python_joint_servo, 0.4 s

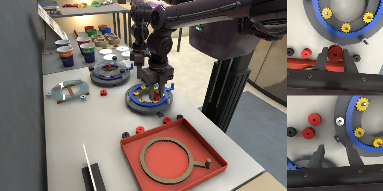R joints 110 36 -115 121 -71 7 19, 392 -124 80, 0 0 -100, 45 90 0, 46. L joints 114 30 -115 114 -70 13 82, 424 103 106, 0 0 -100, -100 -1 0, 31. Torso joints 717. Base. Camera 714 591 519, -35 -73 -59, -90 43 1
right.servo_j([1.914, 0.626, -2.005, 2.109, -1.234, 0.115, 0.335])
right.gripper.move(0.046)
left.servo_j([1.987, 0.524, -2.011, 1.984, -1.224, 0.233, 1.429])
left.gripper.move(0.031)
torso.move(0.717)
base.move(0.000, 0.000, 0.000)

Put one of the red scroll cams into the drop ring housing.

right.servo_j([1.954, 0.791, -2.064, 2.266, -1.238, 0.067, 1.053])
left.servo_j([1.913, 0.398, -1.987, 1.985, -1.189, 0.174, 1.562])
left.gripper.move(0.016)
